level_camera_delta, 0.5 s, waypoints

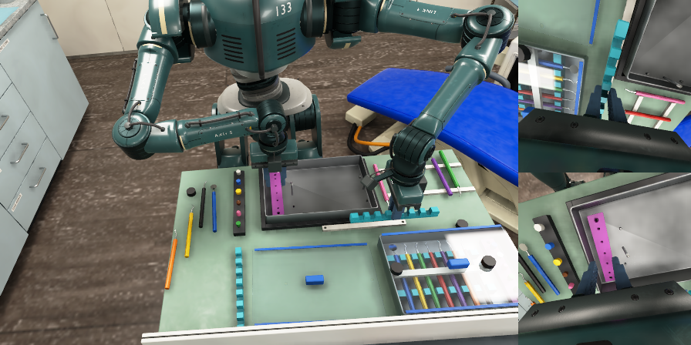R -16 727 659, 0 100 0, 100 0 4, 27. L 261 728 543, 1 100 0, -3 0 100, 13. Base. Camera 1647, -6 72 69, 100 8 0

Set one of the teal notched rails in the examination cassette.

R467466406500500500497 L427468585501500500487 B500500500
